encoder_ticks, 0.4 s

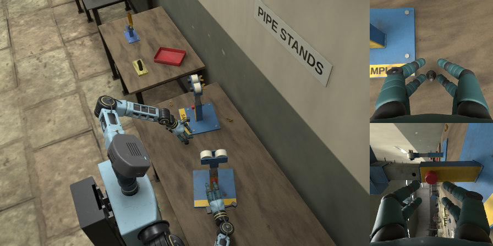R joints 15 36 -53 100 -43 32 -106, 397 51 883, 18 98 -1, 0 -1 -100, 41, tips 18 -29 131, 19 28 131, -19 29 131, -19 -28 131. L joints 66 94 -97 110 -101 31 -86, 443 430 827, 48 -14 -87, -27 -96 0, 21, tips 18 19 131, 19 -19 131, -19 -19 131, -19 19 131. Torso joints 689. Base. Camera 66 -695 2375, 20 61 -77, 91 -40 -8
2221,2457,1444,3188,1560,2415,845,41,18,-29,131,19,28,131,-19,29,131,-19,-28,131,2802,3122,947,3295,895,2397,1065,21,18,19,131,19,-19,131,-19,-19,131,-19,19,131,689,0,0,2048

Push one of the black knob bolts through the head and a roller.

2221,2457,1444,3188,1560,2415,845,41,19,-29,131,19,28,131,-19,29,131,-19,-28,131,2802,3122,947,3295,895,2397,1065,7,18,11,131,19,-11,131,-19,-12,131,-19,12,131,689,0,0,2048
